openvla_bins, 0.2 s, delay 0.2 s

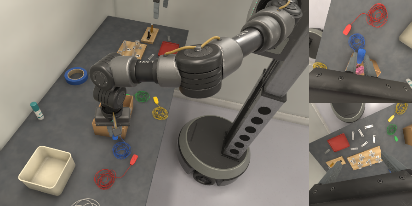R 29 -422 967, -6 65 76, -37 69 -62, 110. L -142 107 775, -7 65 76, -100 -1 -8, 19. Camera 790, 6 -65 -76

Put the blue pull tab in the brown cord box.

128 128 128 128 128 128 255 120 103 148 128 128 128 23
